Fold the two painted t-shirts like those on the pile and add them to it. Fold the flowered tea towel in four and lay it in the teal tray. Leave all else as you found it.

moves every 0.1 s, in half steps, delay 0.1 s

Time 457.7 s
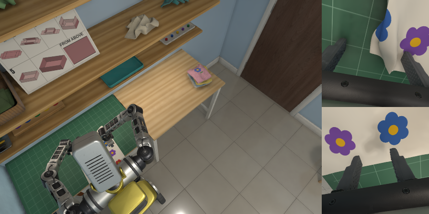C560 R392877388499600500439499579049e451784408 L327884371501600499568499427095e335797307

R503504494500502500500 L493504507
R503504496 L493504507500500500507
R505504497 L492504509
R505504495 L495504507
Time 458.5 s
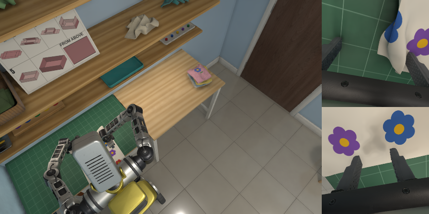C560 R394878386499600500440499580049e450783408 L325884373501600499568499427109e337799309

hold
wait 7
L498480500
L501456496502502502492
L508452487
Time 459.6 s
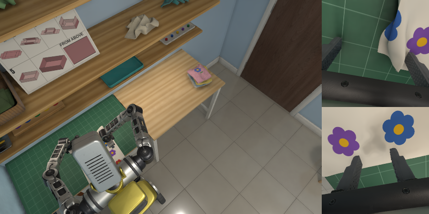C560 R393878386499600500440499580049e450783408 L325883373500600499568499427109e336797309

L516464478500504500484
L518472475500504498500
L518474475500504500489
L524488467500506500500
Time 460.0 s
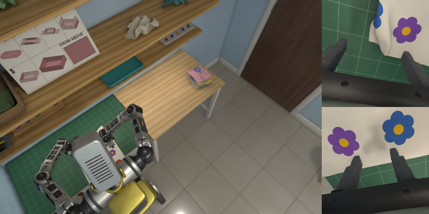C560 R393878386499600500440499580049e450783408 L328874368500600500566500425083e330790303

L531504460500506500489
L533512457
L533512457498504498489e487490480
L531512456498504498500
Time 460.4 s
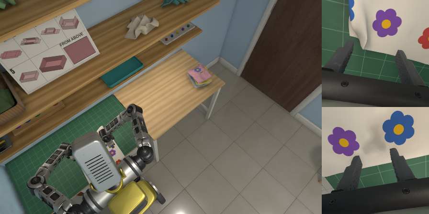C560 R393878386499600500440499580049e450783408 L335874360499600500563501423061e325786297

L531512456500504500489
L533512457500504500500
L531512460500504500500
L518508475
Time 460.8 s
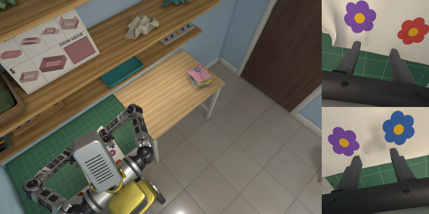C560 R393878386499600500440499580049e450783408 L342877350500600500561500421049e323785292

hold
hold
hold
R502508500 L499510504
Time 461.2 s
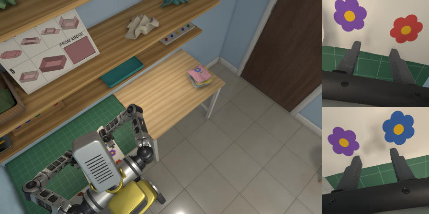C560 R393878386499600500440499580049e450783408 L343878348500600500560501420049e322785290

R502516500 L499518506
R502520500 L499522506500502500500
R502520500 L497522506
R502518500 L497518504
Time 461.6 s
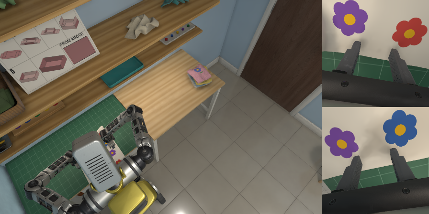C560 R394881386499600500440499580049e450785408 L343881349500600500560500420049e323787292

R500514500 L500514502
R500512500500502500500 L500512500
R500510500500502500492 L500512500500500500492
R498506500 L498506500
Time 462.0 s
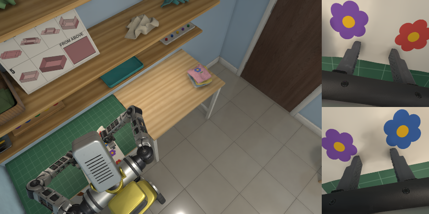C560 R394884386499600500440500580047e449787407 L343884350500600500560500420049e323789293

R496504499500500500490 L496506497500500500490
R494504499 L494506497
R494504499500500500490 L494506497500500500490
R494504497500498500490 L492506497
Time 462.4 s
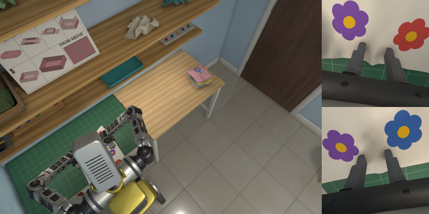C560 R394884386500600500441500580023e449788407 L342884349500600500559500420024e323789293

R494504497500500500490 L493506495500500500490
R492504497500500502490 L493506495500500500490
R492504497500500502494 L493506495498500500493
L491506494
